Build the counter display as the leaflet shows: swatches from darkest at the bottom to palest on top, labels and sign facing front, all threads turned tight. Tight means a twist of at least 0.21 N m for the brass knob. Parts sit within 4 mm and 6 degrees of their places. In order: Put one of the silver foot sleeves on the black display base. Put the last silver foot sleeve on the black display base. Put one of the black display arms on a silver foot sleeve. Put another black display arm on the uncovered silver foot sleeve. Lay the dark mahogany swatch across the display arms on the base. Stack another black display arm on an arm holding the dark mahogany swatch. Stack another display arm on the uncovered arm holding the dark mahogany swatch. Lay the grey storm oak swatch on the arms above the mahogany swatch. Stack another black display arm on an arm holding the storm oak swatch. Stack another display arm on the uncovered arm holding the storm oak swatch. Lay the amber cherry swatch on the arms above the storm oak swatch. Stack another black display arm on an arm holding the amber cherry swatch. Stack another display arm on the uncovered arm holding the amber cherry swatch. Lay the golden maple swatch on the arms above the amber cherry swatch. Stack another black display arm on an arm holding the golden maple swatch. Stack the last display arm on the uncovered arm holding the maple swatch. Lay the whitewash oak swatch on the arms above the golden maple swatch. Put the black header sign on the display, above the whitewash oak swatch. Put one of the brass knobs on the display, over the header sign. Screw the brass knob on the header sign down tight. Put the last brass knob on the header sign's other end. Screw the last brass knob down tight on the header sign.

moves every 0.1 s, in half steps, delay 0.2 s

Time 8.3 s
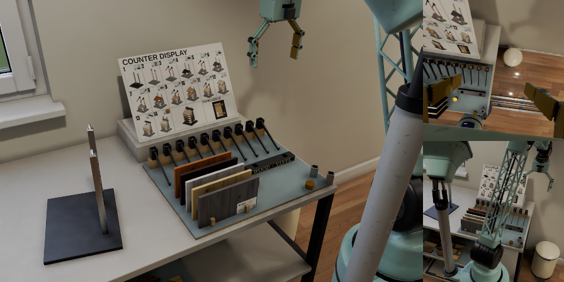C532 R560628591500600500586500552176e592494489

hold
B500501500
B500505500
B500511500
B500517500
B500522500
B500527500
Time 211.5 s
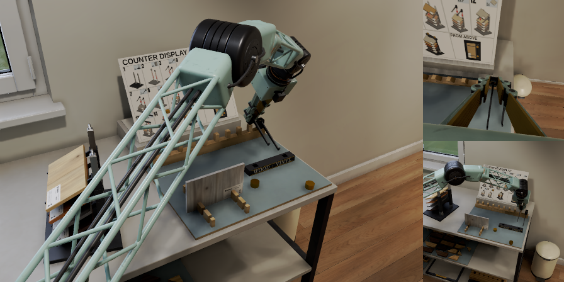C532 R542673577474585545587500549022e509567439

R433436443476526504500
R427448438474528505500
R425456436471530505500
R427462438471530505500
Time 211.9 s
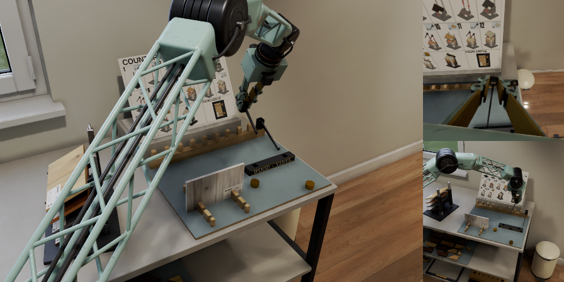C532 R532657568478588542594507533022e499548432

R428468439472530503500
R430472440476532502500
R430474443477532500500
R430474443476532499500
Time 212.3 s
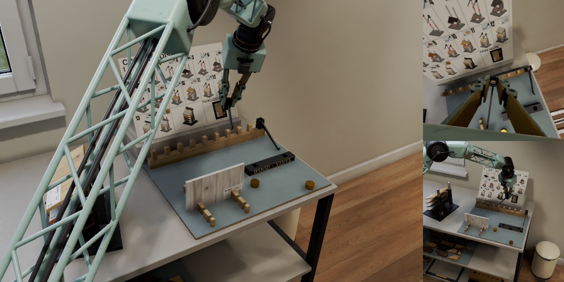C532 R517649556484594531599514509022e487533426

R430476443477534497500
R433474443479534494500
R433474443482534494500
R433476443482536494500
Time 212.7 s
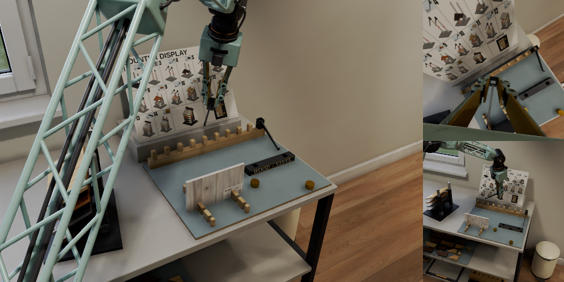C532 R502643544490597522598513483022e475523420

R432476441483536492500
R432474441486536489500
R430474443490536487500
R429472442491536485500
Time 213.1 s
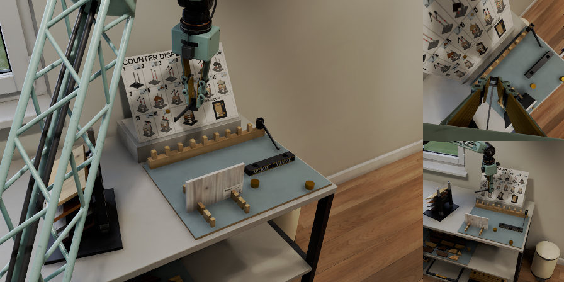C532 R488638533500599514590506458022e463514413

R429474442493534487500
R427472438495534486500
R425472436497536485500
R422470434500536484500
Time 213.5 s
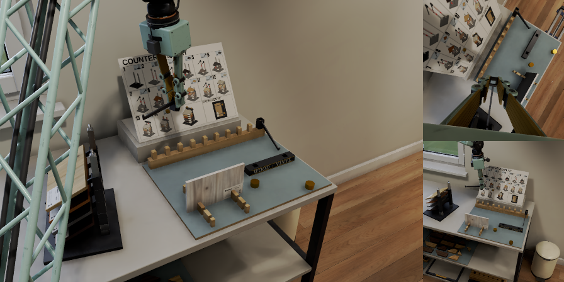C532 R474633521512599509577496436022e450505405

R419470434504534482500
R417468430506530482500
R415468431508528483500
R417470430510526485500
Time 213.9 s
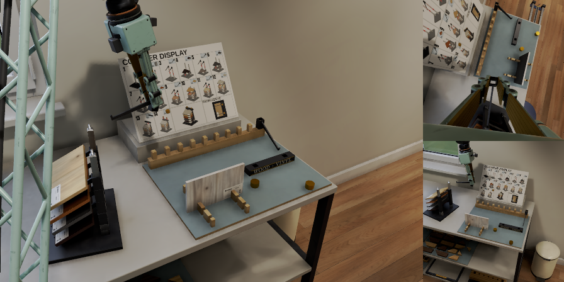C532 R458627508525597507558491419022e438498394

R417470430511524489500
R416472429513520490500
R416476429513516490500
R421484436510512490500
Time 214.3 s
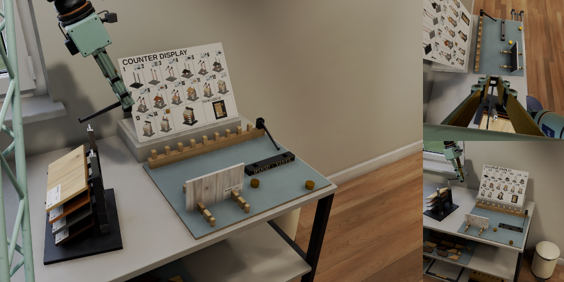C532 R440620494538592510541493409022e427491381

R429494442508510493500
R446508458504506495500
R467522471500504497500
R484524488
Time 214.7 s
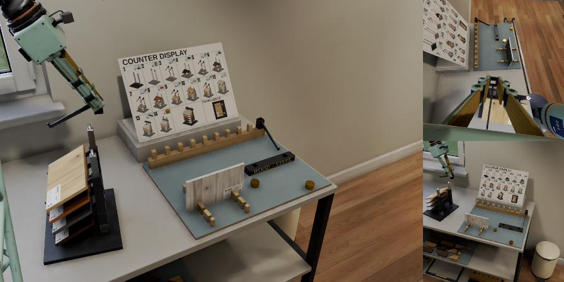C532 R424616481546587516532500405022e419487369

R495520496
hold
R500504500500500500500
hold
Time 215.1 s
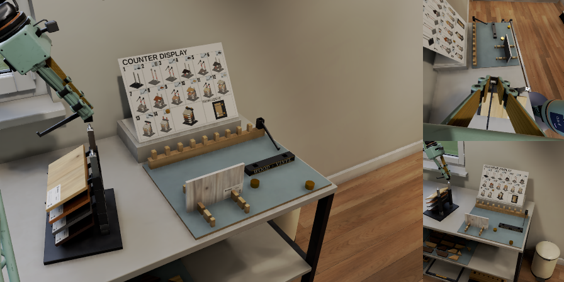C532 R419620477548587515531500405022e416487369

R500500500
hold
hold
R502510501
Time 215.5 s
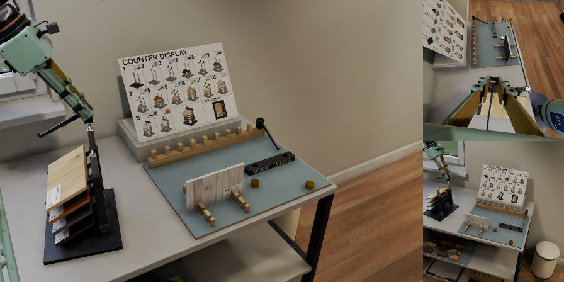C532 R419621477548587515531500405022e416487369

R502520501
R502526501502500501500
R500524500
R501524498
R500528500
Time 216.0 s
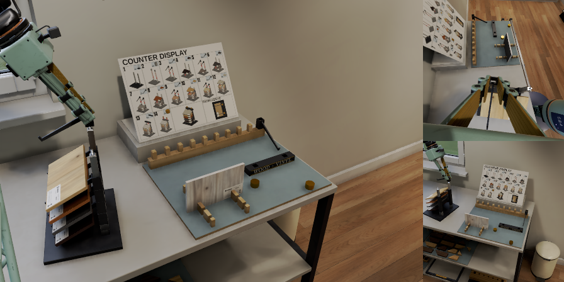C532 R420624477548587515530500405022e415488371

R500538500
R500552500
R500556500
R500552500
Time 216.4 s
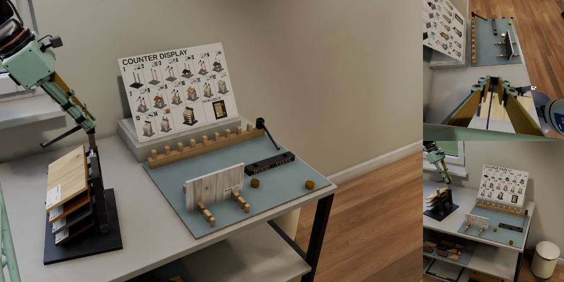C532 R420630477547587516531501405022e414489374

R500536500
R500526500
R500512500
hold
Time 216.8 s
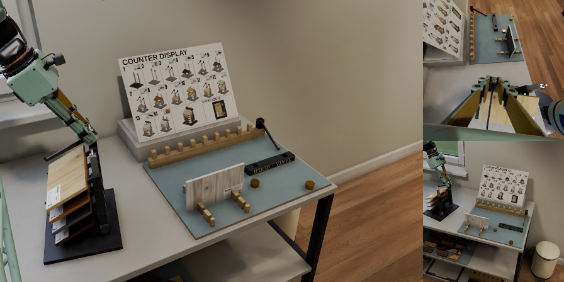C532 R420641477548587516531501405022e412492379

hold
R500502500500500500510
R500502500500500500509
hold
hold
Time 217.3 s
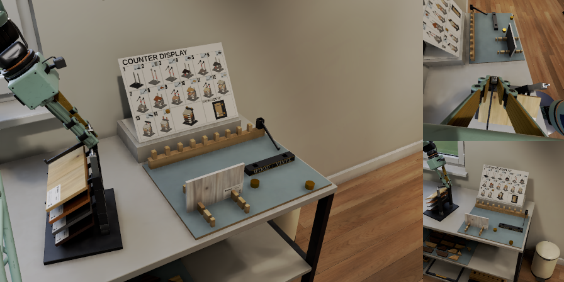C532 R420642477548587516531501405022e412493380

hold
hold
R490480497
R479460494
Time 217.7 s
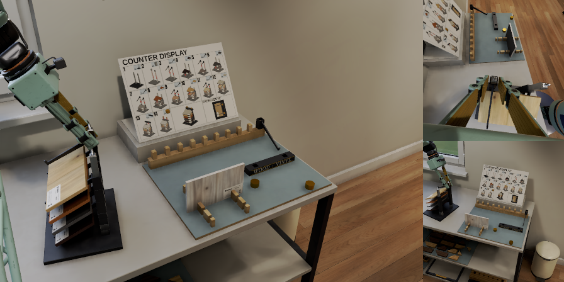C532 R420642477547587516531501405031e412493380

R472434491500494500500
R473424492500488500500
R485420496500486500500
R501434508500486500500
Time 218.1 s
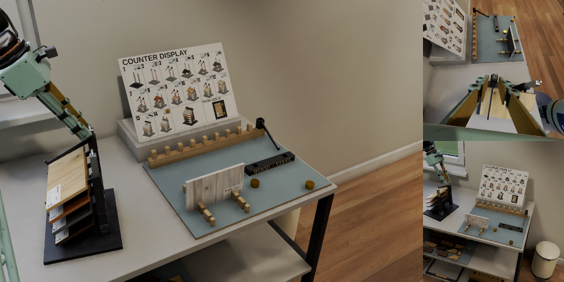C532 R415633476547587517534501406031e412490375

R531462529501486498500
R558484546501484498500
R579502562501480498500
R585512569503474500500
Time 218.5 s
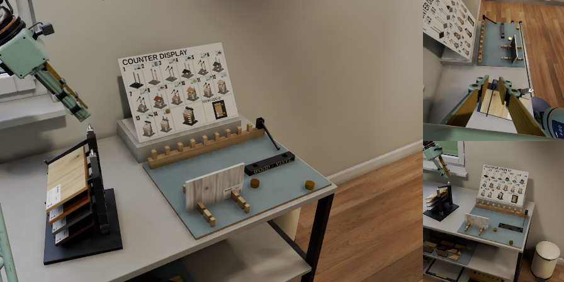C532 R418621479545586523543501410031e416486366

R587520573504472498500
R589524575507470498500
R587528573507468498500
R589530572507466498500
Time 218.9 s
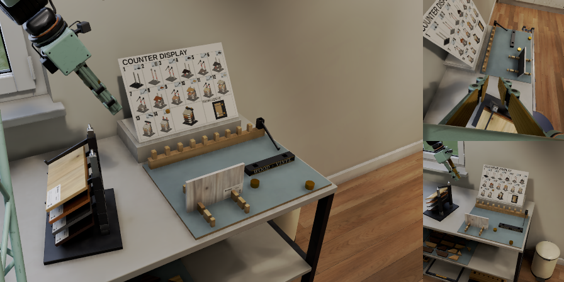C532 R435624493540586530558501419031e423487370

R587530573507466498500
R587530573507466498500
R589530572508464499500
R585532569508464499500
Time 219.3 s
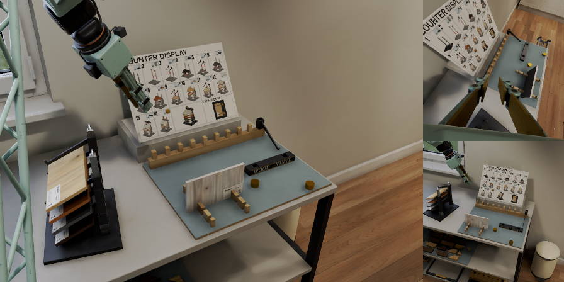C532 R454630508533586540576502435031e432489377

R577526560508468499500
R567522550507474498500
R561518545506476499500
R556518539506480499500
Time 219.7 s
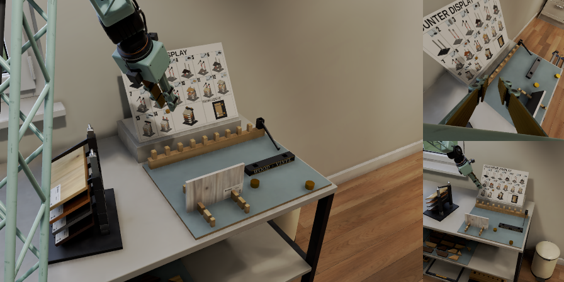C532 R470636521522585549589503454031e443493385

R551516535506482499500
R544514532504482498500
R543516529504484498500
R542518528503484500500
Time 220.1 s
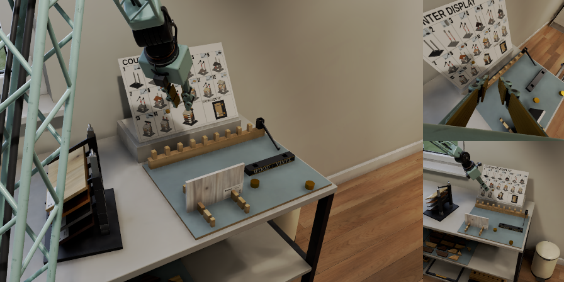C532 R481639529515583553594504467031e452497391

R540514526503486500500
R542514528503486500500
R542516528504484498500
R545516527504482498500
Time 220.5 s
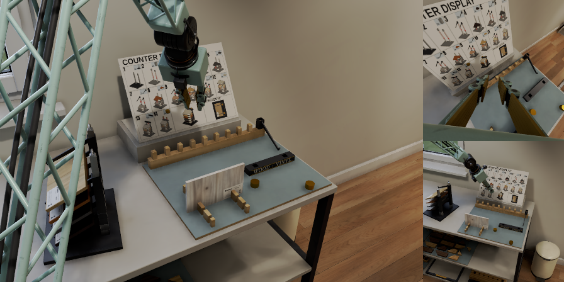C532 R490642535510583555598503478031e459500396

R546518529504482501500
R555520533504480501500
R566524536503476500500
R575528544503474500500
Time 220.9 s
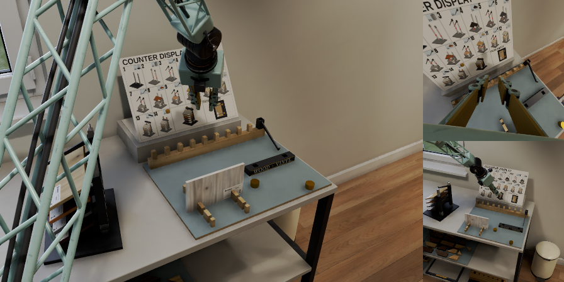C532 R499646540503582557600503491031e467505401

R586532549506472499500
R595536551506468499500
R599536552506468499500
R599536552507470501500
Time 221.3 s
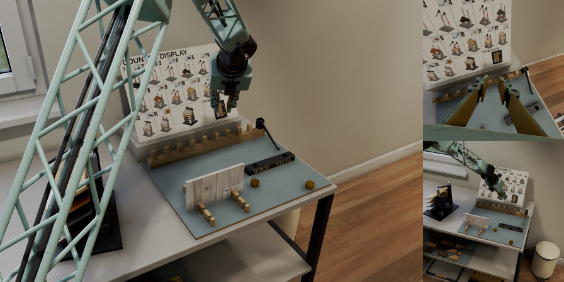C532 R516652549493582557599502510031e480515410

R598538554507472501500
R595540554507474501500
R589540555507476501500
R582540554507478501500
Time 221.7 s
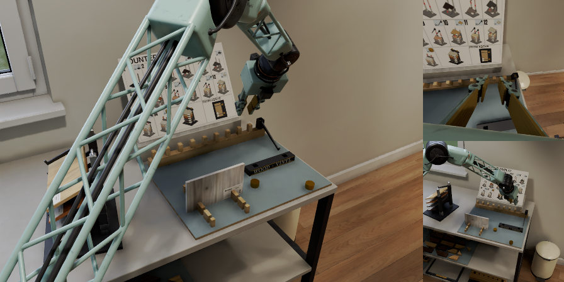C532 R536660559480581555595502532031e499534421

R571542555507482501500
R561542552507486501500
R541540548507490498500
R522538540507492498500
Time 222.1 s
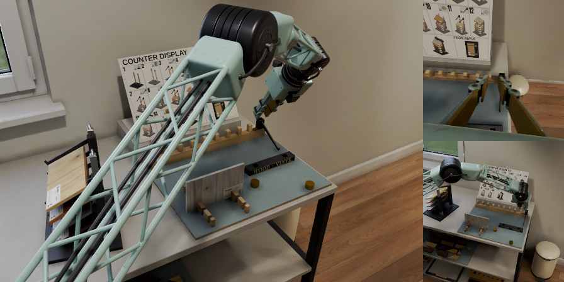C532 R553668570471581551589502546031e515559431

R505528526
R500516516
R496506505
R499502502
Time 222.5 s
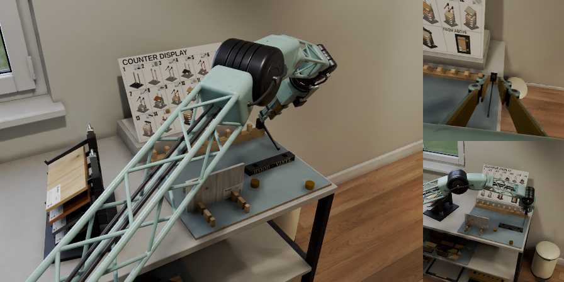C532 R557675577469580551586501552031e521577437

hold
R500500500500500500500
hold
hold
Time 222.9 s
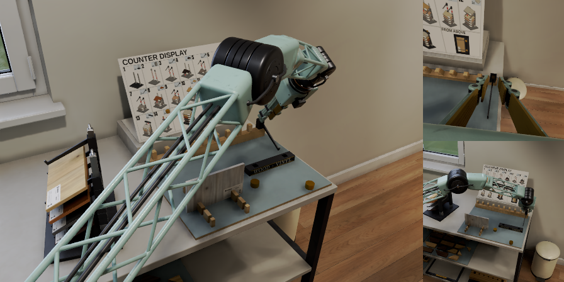C532 R557675577469579553586500551031e521576437

R494514511
R488528521
R485540526
R484534523
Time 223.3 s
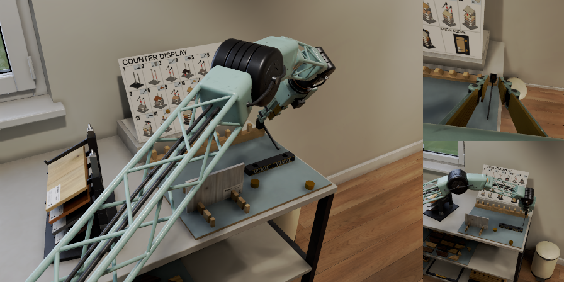C532 R556676578469579552586500551031e521578438

R488528519
R492520514
R498510506
hold
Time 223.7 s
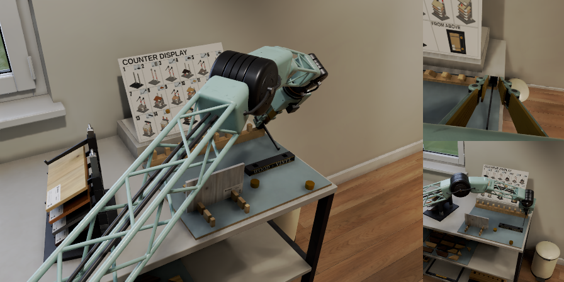C532 R553683583469580552586500551031e520585442

R500500500
R500500500500500500478
hold
hold
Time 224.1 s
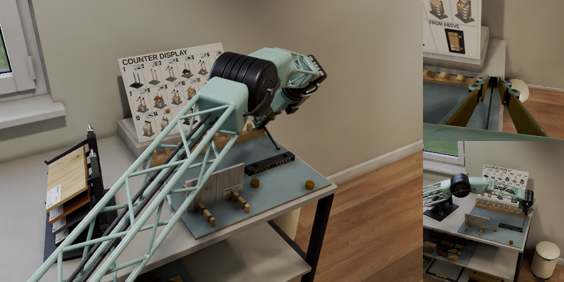C532 R553684583469579552586500551031e520586442

hold
hold
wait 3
R500478500
R500454500
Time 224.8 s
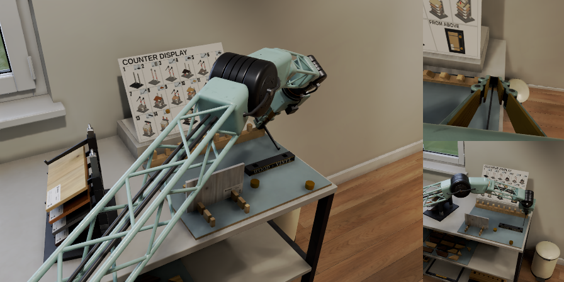C532 R553684583469580552586500551022e520586442

R498430499501502498500
R495424496500506500500
R481420485500510500500
R470424474500514500500
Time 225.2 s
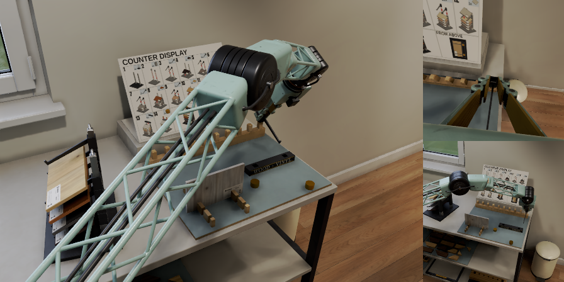C532 R553675583470579553587500550022e519582441

R454430464498516499500
R444436458496518499500
R429442457494518501500
R419444457494520498500
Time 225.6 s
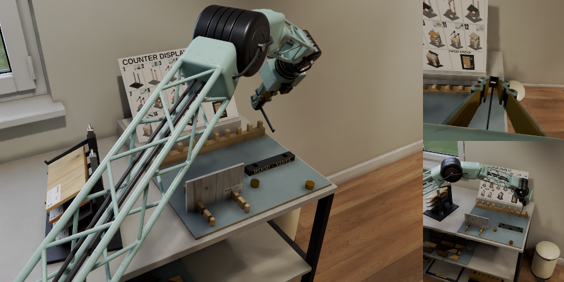C532 R546660578475578558591499540022e512560434

R409448457494524498500
R400450455493526499500
R402454454494528501500
R405458449494528501500
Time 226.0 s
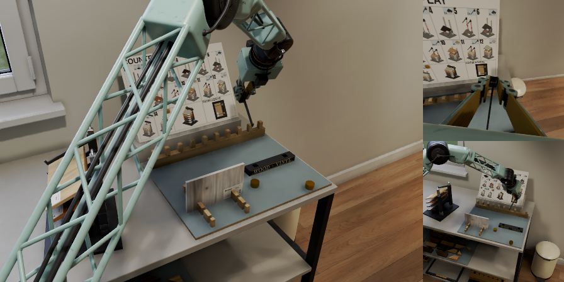C532 R529648569485578561597500524022e496535423

R409460441494530501500
R416464435494530501500
R423470432494528501500
R437476438494524501500
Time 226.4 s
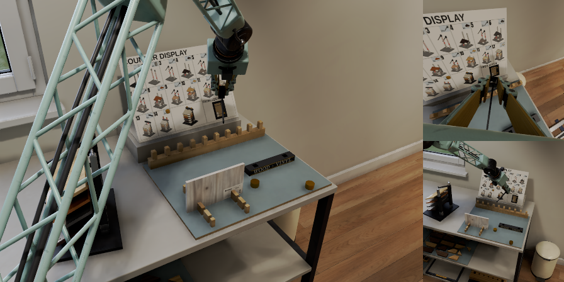C532 R510640558498578562600501502022e478516411

R449482448494522501500
R457484451494520501500
R462488455494518501500
R466488456494518501500
